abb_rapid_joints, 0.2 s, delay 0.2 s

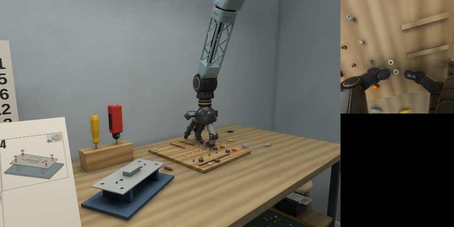R joints 41 80 -1 71 2 28 -2, 629 -499 21, 0 0 -100, 77 -64 0, 32, tips 0 -29 158, 30 125 157, 0 26 160, -30 123 158. Torso joints 801. Camera 296 537 349, 43 -89 -17, -90 -43 -2
MoveAbsJ [40.6,80.2,-1.0,71.3,2.0,28.4,-2.5], vmax, fine, tool0;
g_MoveTo 31.6;
Set_thumb [0.0,-28.6,157.8];
Set_index [30.3,124.6,156.9];
Set_middle [0.0,26.3,160.1];
Set_ring [-30.3,123.4,158.2];
Set_torso [800.7];

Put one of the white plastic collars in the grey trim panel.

MoveAbsJ [40.6,80.2,-1.0,71.4,2.0,28.4,-2.4], vmax, fine, tool0;
g_MoveTo 21.3;
Set_thumb [0.0,-23.6,157.8];
Set_index [30.3,124.3,157.7];
Set_middle [0.0,21.3,160.1];
Set_ring [-30.3,126.2,156.1];
